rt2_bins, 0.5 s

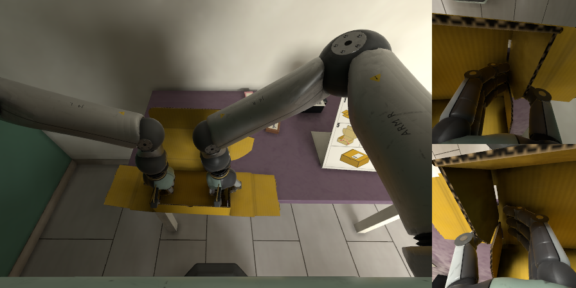R 421 -32 20, 5 -15 -99, 6 99 -15, 13, tips 0 -20 145, 23 7 144, 0 11 145, -23 12 146. L 432 188 24, 15 12 -98, 4 99 13, 0, tips 0 14 143, 23 1 142, 0 -1 145, -23 0 145. Base. Head 0 52. Camera 129 0 660, 61 0 -79, 0 -100 0

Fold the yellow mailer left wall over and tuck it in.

0 128 128 128 128 128 128 255 128 145 121 128 117 124 128 117 123 128 117 124 128 128 128 128 128 128 255 128 128 128 128 128 129 128 129 127 128 129 128 128 128 128 128 128
